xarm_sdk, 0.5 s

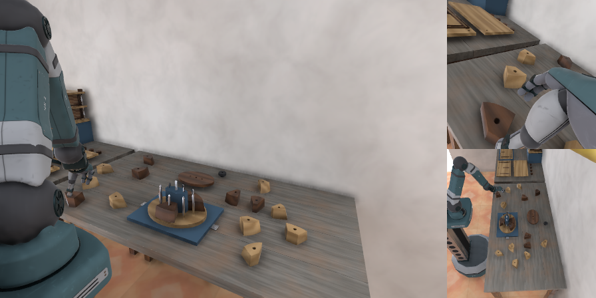R 393 346 70, -10 32 -94, 95 33 1, 77, tips 15 0 125, 24 93 125, 7 93 125. Base. Camera -127 -432 514, 88 34 -34, 37 -93 3
arm.set_servo_cartesian([393.1, 345.5, 70.5, 179.3, -19.4, 109.2])
arm.set_gripper_position(685)
arm.move_thumb(15.0, 0.4, 124.5)
arm.move_index(24.2, 92.9, 125.0)
arm.move_middle(6.7, 92.7, 125.4)
base.move(0.0, 0.0, 0.0)

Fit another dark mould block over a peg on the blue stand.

arm.set_servo_cartesian([383.0, 356.1, 60.2, 179.8, -20.7, 109.2])
arm.set_gripper_position(687)
arm.move_thumb(15.2, 0.1, 124.4)
arm.move_index(24.2, 93.1, 125.0)
arm.move_middle(6.6, 92.9, 125.4)
base.move(-0.1, 0.0, 0.0)
